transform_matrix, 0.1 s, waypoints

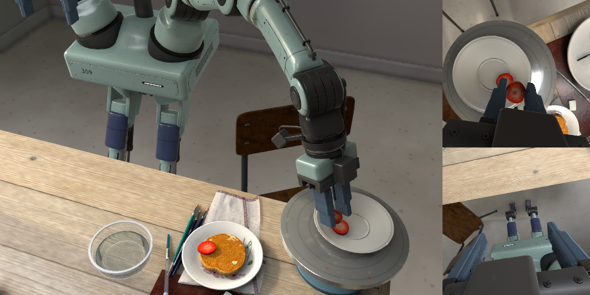R 297 9 361, 0 0 -100, 0 -100 0, 94. L 455 630 159, 19 31 -93, 83 -56 -1, 30. Camera 985 597 746, -71 -23 -66, -31 95 0
right matrix: 1.000 0.000 0.000 0.297 0.000 -1.000 0.001 0.009 0.000 -0.001 -1.000 0.361; gripper: 0.094
left matrix: 0.522 0.831 0.194 0.455 0.770 -0.557 0.311 0.630 0.366 -0.013 -0.930 0.159; gripper: 0.030

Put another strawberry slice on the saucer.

right matrix: 1.000 0.000 0.000 0.297 0.000 -1.000 0.000 0.009 0.000 0.000 -1.000 0.361
left matrix: 0.535 0.827 0.174 0.443 0.782 -0.562 0.268 0.662 0.319 -0.008 -0.948 0.156; gripper: 0.028
